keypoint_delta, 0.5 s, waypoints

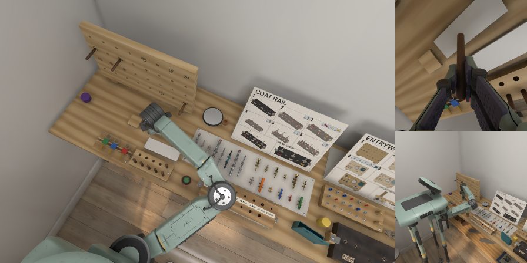R -146 972 430, -15 97 21, 48 26 -84, 10. Base. Camera 1100, 6 92 40, 100 -7 0

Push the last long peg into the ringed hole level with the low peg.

R462512546572481546575473572
